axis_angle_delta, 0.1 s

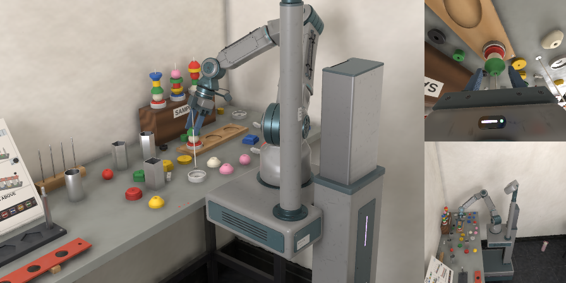R 528 -65 82, 15 39 -91, -93 37 1, 58. Base. Camera -843 1127 789, 67 -63 -39, -70 -71 -5

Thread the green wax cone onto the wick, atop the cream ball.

position: 0.0 0.0 0.0; rotation: -0.91 -0.37 -0.18 0.1; gripper: 5.9
base: 0.0 0.0 0.0
